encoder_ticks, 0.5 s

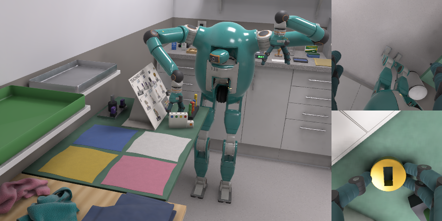R joints 93 57 -107 99 -92 55 94, 461 -221 18, 1 -2 -100, -84 54 -2, 43, tips 0 -29 145, 12 32 146, -12 30 146. L joints 80 88 -34 123 -66 109 0, 340 296 354, 0 0 -100, 50 -87 0, 126, tips 0 75 145, 12 -74 147, -12 -74 147. Torso joints 469. Base. Camera 2300 161 776, -91 -22 -36, -24 97 3
3110,2701,832,3170,996,2671,3118,43,0,-29,145,12,32,146,-12,30,146,2953,3051,1662,3444,1300,3291,2053,126,0,75,145,12,-74,147,-12,-74,147,469,0,0,2048

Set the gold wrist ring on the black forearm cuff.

3165,2753,855,3217,1047,2721,3104,28,0,0,134,12,7,139,-12,6,139,2952,3051,1662,3444,1300,3290,2052,126,0,75,145,12,-74,147,-12,-74,147,469,0,0,2048
